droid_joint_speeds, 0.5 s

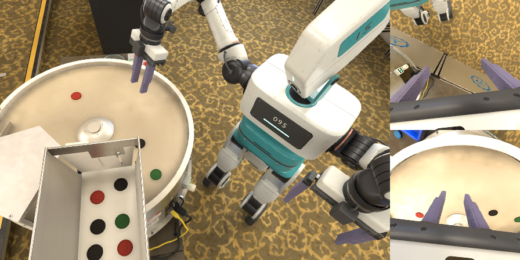R joints 26 127 -2 112 123 -83 25, 355 -434 331, 33 -5 -94, 15 99 0, 45. L joints 149 39 -110 91 -44 109 -128, 368 209 399, 0 0 -100, 0 100 0, 128. Torso joints 369. Base. Camera 695 54 975, -45 -30 -84, -67 74 9

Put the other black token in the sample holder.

[-0.83, 0.22, 0.67, -0.09, 0.12, 0.49, -0.01, 0.64, 0.00, 0.00, 0.00, 0.00, 0.00, 0.00, 0.00, 0.00, -0.001, 0.000, 0.000, 0.000]
